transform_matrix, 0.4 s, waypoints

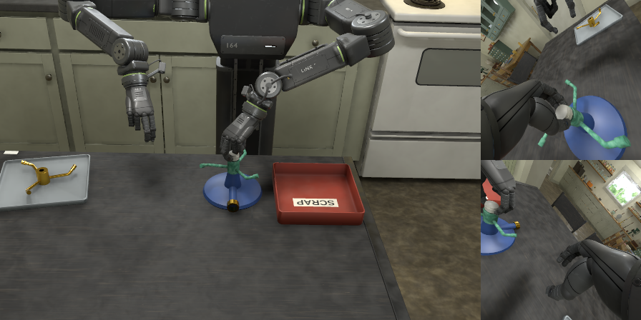R 484 -281 938, 0 0 -100, 95 31 0, 46, tips 13 10 104, 20 68 105, 5 69 105, -8 34 55, -17 33 50. L 484 -58 875, -2 2 -100, -61 79 2, 20, tips 10 -24 104, 20 -56 105, 4 -56 105, -8 -34 50, -17 -33 46. Base. Camera 1593 -93 1608, -83 4 -56, 2 100 4
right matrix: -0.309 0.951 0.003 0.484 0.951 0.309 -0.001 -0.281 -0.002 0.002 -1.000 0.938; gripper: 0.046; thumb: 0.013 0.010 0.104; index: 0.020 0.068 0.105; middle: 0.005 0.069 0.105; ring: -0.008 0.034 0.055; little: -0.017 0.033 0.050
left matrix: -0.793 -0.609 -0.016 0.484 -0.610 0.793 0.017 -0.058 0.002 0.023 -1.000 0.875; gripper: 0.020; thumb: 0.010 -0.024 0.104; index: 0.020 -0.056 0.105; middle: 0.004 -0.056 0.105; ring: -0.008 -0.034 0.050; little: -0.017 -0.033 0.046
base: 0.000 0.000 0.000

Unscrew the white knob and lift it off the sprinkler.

right matrix: -0.309 0.951 0.004 0.483 0.951 0.309 0.000 -0.280 -0.001 0.003 -1.000 0.939; index: 0.020 0.067 0.106; ring: -0.008 0.034 0.056
left matrix: 0.077 -0.997 -0.005 0.484 -0.997 -0.077 0.001 -0.059 -0.002 0.005 -1.000 0.877; gripper: 0.005; thumb: 0.015 -0.038 0.100; index: 0.019 -0.048 0.103; middle: 0.005 -0.051 0.103; ring: -0.008 -0.034 0.048; little: -0.017 -0.033 0.044
